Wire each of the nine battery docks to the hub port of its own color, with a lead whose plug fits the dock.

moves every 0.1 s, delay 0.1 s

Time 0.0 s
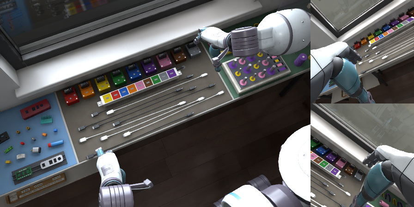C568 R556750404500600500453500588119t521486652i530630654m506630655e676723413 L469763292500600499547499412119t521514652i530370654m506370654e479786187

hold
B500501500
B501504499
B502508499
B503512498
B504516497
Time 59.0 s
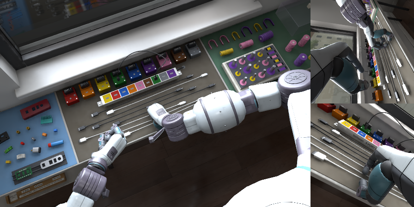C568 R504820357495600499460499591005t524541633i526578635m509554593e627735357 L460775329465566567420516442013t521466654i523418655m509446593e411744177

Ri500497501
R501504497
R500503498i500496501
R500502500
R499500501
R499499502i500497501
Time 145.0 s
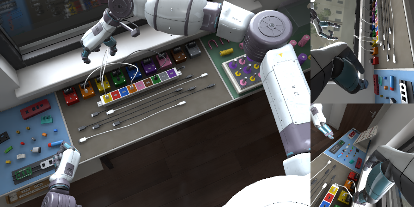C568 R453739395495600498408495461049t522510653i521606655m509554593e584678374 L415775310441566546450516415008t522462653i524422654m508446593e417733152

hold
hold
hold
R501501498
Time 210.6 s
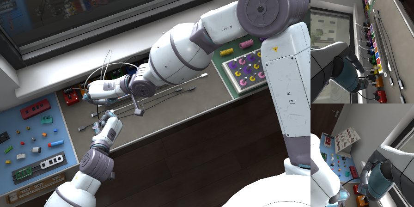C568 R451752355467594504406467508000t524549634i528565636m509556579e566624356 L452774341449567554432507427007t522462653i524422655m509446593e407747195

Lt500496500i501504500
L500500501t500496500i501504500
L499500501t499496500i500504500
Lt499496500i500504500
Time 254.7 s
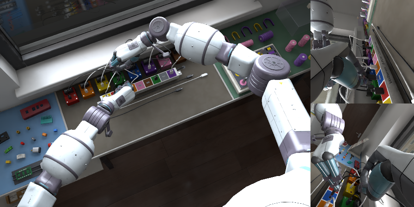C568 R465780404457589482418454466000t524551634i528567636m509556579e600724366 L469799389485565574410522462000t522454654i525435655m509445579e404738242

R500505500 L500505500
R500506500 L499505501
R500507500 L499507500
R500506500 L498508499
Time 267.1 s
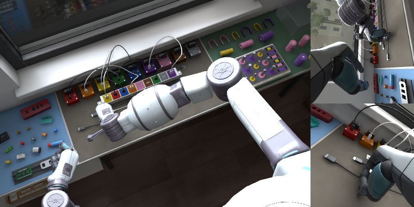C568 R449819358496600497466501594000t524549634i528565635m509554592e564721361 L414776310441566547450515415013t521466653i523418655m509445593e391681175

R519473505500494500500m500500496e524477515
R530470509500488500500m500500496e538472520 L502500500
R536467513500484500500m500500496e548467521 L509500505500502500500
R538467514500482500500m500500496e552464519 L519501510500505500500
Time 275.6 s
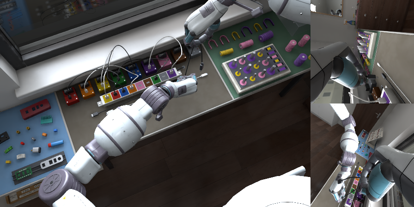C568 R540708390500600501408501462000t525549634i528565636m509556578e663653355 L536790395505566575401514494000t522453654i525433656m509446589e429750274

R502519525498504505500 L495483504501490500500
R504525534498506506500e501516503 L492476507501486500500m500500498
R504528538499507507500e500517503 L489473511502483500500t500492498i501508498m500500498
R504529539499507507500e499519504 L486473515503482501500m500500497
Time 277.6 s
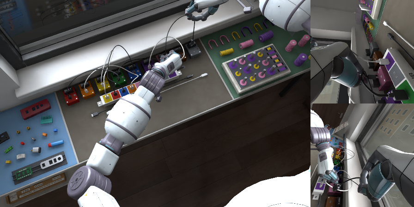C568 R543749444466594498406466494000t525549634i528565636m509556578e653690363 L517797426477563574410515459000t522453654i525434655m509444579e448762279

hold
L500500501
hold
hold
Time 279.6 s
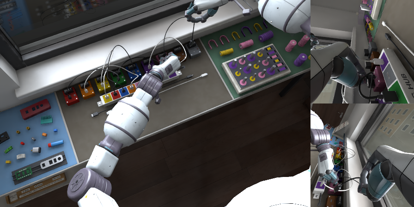C568 R543751443466594498406466494000t525549634i528565636m509556578e653691363 L516801425481563575411521460000t521453654i525434656m509444579e448763278

L497514500
L497515500
L497515500
hold
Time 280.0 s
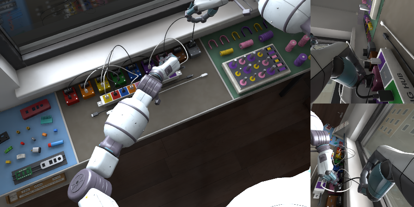C568 R543751443466594498406466494000t525549634i528565636m509556578e653692363 L516804425481563575411521460000t516451653i525433656m509444579e448763277

L496511500
R499500502
hold
hold
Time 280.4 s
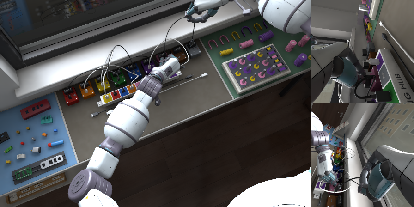C568 R543751443466594498406466494000t525549634i528565636m509556578e653692363 L516804425481563575411522460000t515451653i525433656m509444579e448764277

hold
R499500503
R498500504
R498500503
R499500502
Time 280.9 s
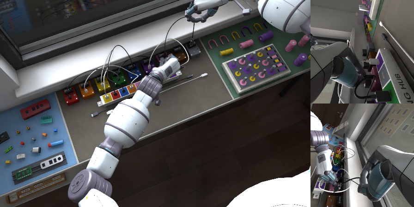C568 R543751444466594498406466494000t525549634i528565636m509556578e652692363 L516804425481563575411522460000t515451653i525433656m509444579e448764277

hold
hold
L498505501
L500500501t506497499i500505498m500501503
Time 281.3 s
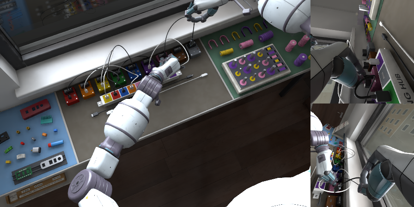C568 R543751444466594498406466494000t525549634i528565636m509556578e652692363 L516804425481563575411522460000t516451653i525433656m509444579e448764277

L501499501t506508500i498490501m500500507
L500499501t505514500i498488499m500502510
Lt505513500i499487499m500500508
L500498498t502512499i499487498m499500507
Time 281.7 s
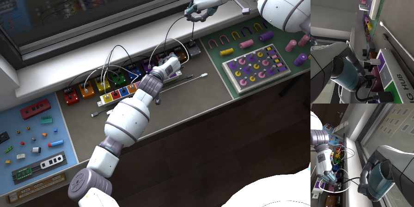C568 R543751444466594498406466494000t525549634i528565636m509556578e652692363 L517803425481564575411520459004t521460653i524427656m509445587e448764277

L502493491t501508499i499493499m500501504
L505487483i499497500m500500502
L509480475m500500501
L512475469t500499500
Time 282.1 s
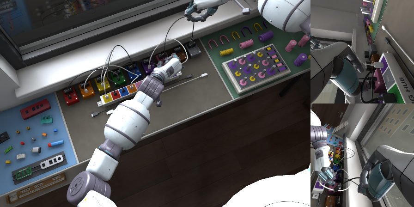C568 R543751444466594498406466494000t525549634i528565636m509556578e652692363 L518798420481564574411520459018t522470652i523418655m509446592e447765275

L516470465499500501500t500497501
R500501498 L518468464t499496501
R499503489 L519467463498500501500
R498504479500502500500 L520468463498500502500
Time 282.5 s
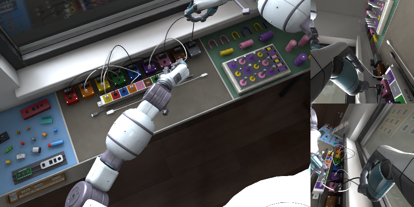C568 R543751444466594498406466494000t525549634i528565636m509556578e652691363 L524785406480564574411519459015t522467653i523418655m509445593e445768267

R498505466500503500500e526495487 L520468461
R498505456500504500500e531493484 L520469459499500501500
R497506451500504500500e531494482 L519472457499500501500
R496507450499504501500e529494482 L519476456
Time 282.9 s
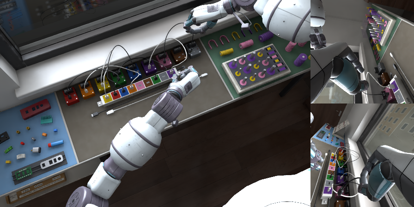C568 R542753428467594500406467499000t525549634i528565636m509556578e663690358 L533771389479565573410517459014t521466653i523418655m509445593e445771263

R495506450499504501500 L517479456499500501500
R495506451499504500500 L516483457
R496506452500504500500 L513488465
R496505455500503501500e517491488 L509492474
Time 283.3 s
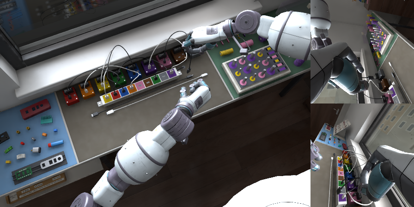C568 R540756407467594502406467505000t525549634i528565636m509556578e674687350 L539762370479565573410516459014t521466653i523418655m509445593e446774258

R497505464499502501500 L505497486
R498504476499502500500
R498501489 L500500501
hold
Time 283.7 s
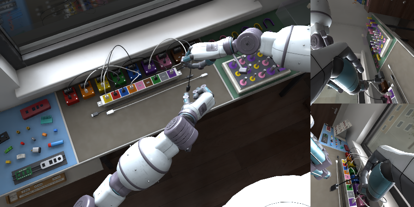C568 R539757393466594504406466509000t525549634i528565636m509556578e679683346 L541760365479565573410516459014t521466653i523418655m509445593e447776256

R500501500
hold
hold
hold
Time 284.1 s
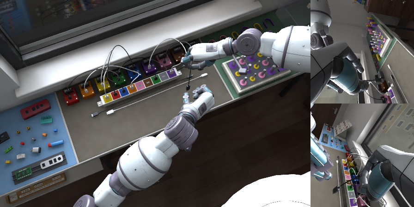C568 R539757393466594503406466509000t525549634i528565636m509556578e680683346 L541761365479566572410516459014t521466653i523418655m509445593e447776256

R501501499
R501502498 L501501499
hold
hold
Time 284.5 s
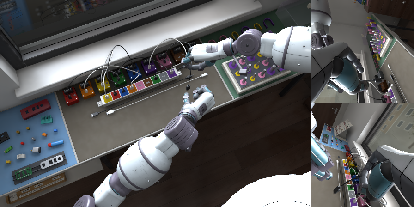C568 R539758393466594503406466509000t525549634i528565636m509556578e680683346 L541761365479566572410516459014t521466653i523418655m509445593e447776256

hold
L500505507498499501500
L501511514497498502500
L502516520496497503500
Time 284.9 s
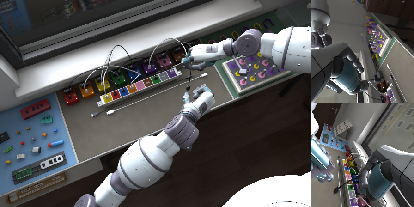C568 R539758393466594503406466509000t525549634i528565636m509556578e680683346 L541762367477567571410514458014t521466653i523418655m509445593e448776257

L502519522495497504500
L502516519496497504500
L501511514497497502500
L501506507
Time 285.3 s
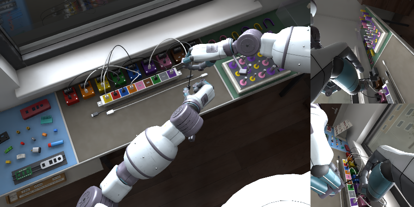C568 R539758393466594503406466509000t525549634i528565636m509556578e680683346 L542770375471569566412507453014t521466653i523418655m509445593e453775263

hold
L500500499
hold
Lt500498500i500501500
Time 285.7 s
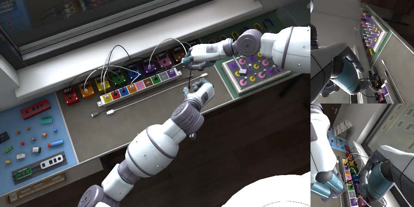C568 R539758393466594503406466509000t525549634i528565636m509556578e680683346 L542771376470570565412506452014t521466653i523418655m509445593e454776264

L498503504t500495500i500504500
L495506508t500495500
L494506510t500495500i500504500
R500500500 L496505508t500495500i501504500
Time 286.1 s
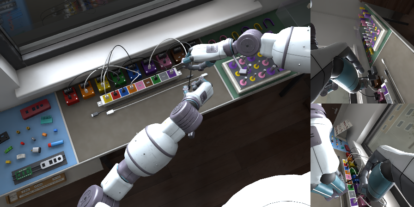C568 R539758393466594503406466509000t525549634i528565636m509556578e680683346 L540772378470570565412506452008t521462653i523421655m509445593e454775264

L498503505t500495500i501504500
Lt500495500i501505500
L500501501t500495500i500504500
L499501501t500495500i500504500
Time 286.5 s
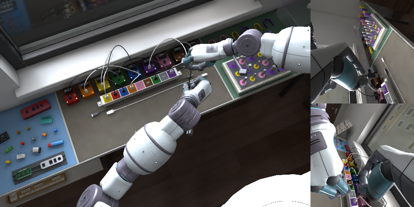C568 R539758393466594503406466509000t525549634i528565636m509556578e680683346 L540773380470570565412506452000t522456654i524426655m509445593e453775265

Lt500495500i500504500
Lt500495500i501505500
Lt500495499i501505500
Li501504499
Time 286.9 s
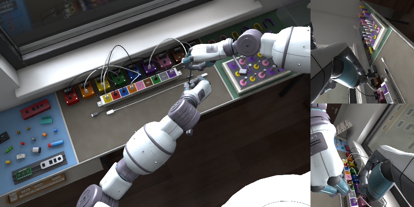C568 R539758393466594503406466509000t525549634i528565636m509556578e680683346 L539773380470570565412506452000t522452654i524430656m509445593e453775265

Lt500493498i501506498m500500497
R493503501500498500500 L494502501501500499500m500501496
R481509502500496501500 L482505502502501499500
R466515504499493502500 L467509503503503499500m500500496
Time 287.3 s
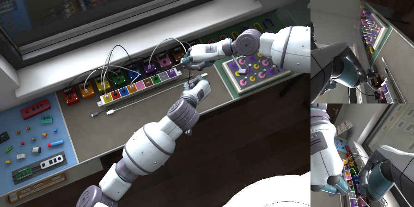C568 R537759393466594503406466507000t525549634i528565636m509556578e679684347 L538774380471569566412507453000t522451654i525430656m509446590e453775264

R454519507499491503500e461525526 L455511505504504499500
R448521508500489503500e454529527 L448513505504504498500t500493498i501507498m500500497
R447522507500489503500e450532524 L447513505504505498500m500500497
R448522507500489504500e448534520 L449512504504505499500t500492498i501508498m500500497
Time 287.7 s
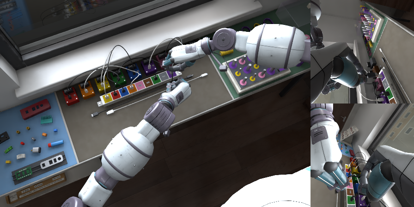C568 R517767395463593496408462494000t525549634i528565636m509556578e663694357 L519779382475566571410511458000t522451654i525430656m509446586e438770254

R449522508500489504500e446534517 L450512505504505499500i501509498m500499497
R452523512500489503500e444534515 L453515509503504498500t500491497m500499497
R456522519500490503500e443531512 L456515518503503499500i501509497m500499497
R462520525500491503500e444531506 L464518524t501489497i502510497m500500497
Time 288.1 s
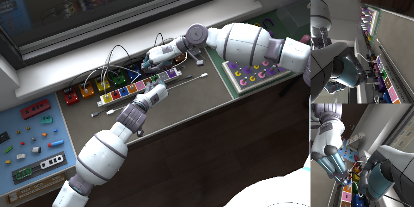C568 R496776399459591489412458479000t525549634i528565636m509556578e640708365 L499784386481563575408515464000t522451654i524431656m509445582e422760245

R471519528500491503500e446532501 L473522526m500500498
R482518522500492502500 L483524520
R491514513500494502500 L491523512m500500499
R496506506501497501500 L497516505
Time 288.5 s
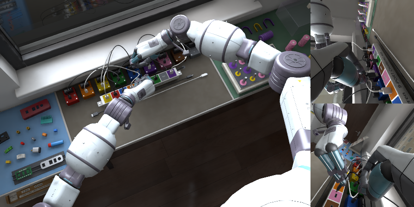C568 R485784409458589482417454468000t525549634i528565636m509556578e617721366 L488794395482562576407515465000t522451654i525431656m509445580e417754248

R499503502501499500500 L500508501
hold
L500501499
hold
